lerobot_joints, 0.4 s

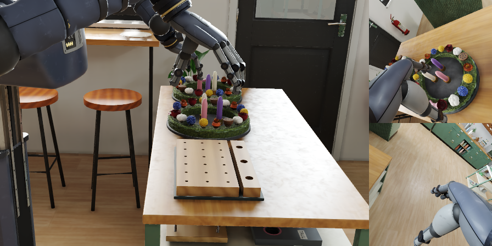R joints 91 66 -71 122 -109 86 -126, 500 -268 410, 0 0 -100, 100 0 0, 96, tips 15 -12 123, 21 106 124, 4 106 125, -13 107 122, -28 104 102. L joints 29 112 -65 133 34 -50 102, 336 496 213, 0 0 -100, -74 -67 0, 96, tips 15 12 123, 24 -106 124, 6 -107 126, -10 -40 66, -21 -39 59. Torso joints 799. Base. Camera 603 -1109 640, -15 93 -34, 98 18 3
{"right_j1.pos": 91.5, "right_j2.pos": 66.4, "right_j3.pos": -70.5, "right_j4.pos": 121.6, "right_j5.pos": -108.7, "right_j6.pos": 85.7, "right_j7.pos": -126.5, "right_grip.pos": 100, "right_thumb_x.pos": 15.0, "right_thumb_y.pos": -12.1, "right_thumb_z.pos": 123.1, "right_index_x.pos": 21.1, "right_index_y.pos": 105.7, "right_index_z.pos": 124.2, "right_middle_x.pos": 4.0, "right_middle_y.pos": 106.3, "right_middle_z.pos": 125.3, "right_ring_x.pos": -12.5, "right_ring_y.pos": 106.7, "right_ring_z.pos": 121.6, "right_little_x.pos": -28.1, "right_little_y.pos": 104.4, "right_little_z.pos": 102.2, "left_j1.pos": 29.1, "left_j2.pos": 112.4, "left_j3.pos": -64.5, "left_j4.pos": 133.2, "left_j5.pos": 33.9, "left_j6.pos": -50.2, "left_j7.pos": 102.1, "left_grip.pos": 100, "left_thumb_x.pos": 15.5, "left_thumb_y.pos": 12.3, "left_thumb_z.pos": 122.8, "left_index_x.pos": 23.9, "left_index_y.pos": -105.6, "left_index_z.pos": 124.4, "left_middle_x.pos": 6.5, "left_middle_y.pos": -106.6, "left_middle_z.pos": 125.6, "left_ring_x.pos": -10.1, "left_ring_y.pos": -39.9, "left_ring_z.pos": 65.9, "left_little_x.pos": -21.2, "left_little_y.pos": -39.4, "left_little_z.pos": 59.5, "t1.pos": 798.8, "forward.pos": 0.0, "left.pos": 0.0, "turn_left.pos": 0.0}

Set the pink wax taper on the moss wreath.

{"done": true}
